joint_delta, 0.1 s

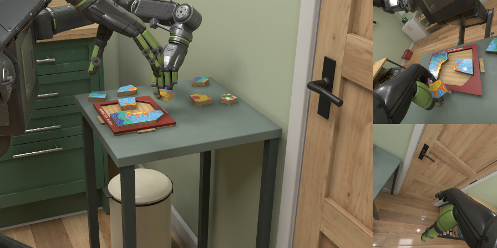R joints 7 105 42 114 -74 94 -146, 335 -361 300, 0 0 -100, 100 0 0, 96, tips 15 -12 123, 21 106 124, 4 106 125, -13 107 122, -28 104 102. L joints 94 39 -90 85 130 -86 -81, 443 128 62, 0 -1 -100, 60 80 -1, 29, tips 15 -14 125, 15 -73 125, 7 -44 68, -10 -41 60, -21 -40 55. Torso joints 309. Base. Camera 334 -1351 635, 11 90 -41, 99 -11 2

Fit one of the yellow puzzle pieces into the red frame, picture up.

R500497499503498500501500 L495450505486497406378485t500495500i500505499m500500501r500500500l501500501 T502 B500500500
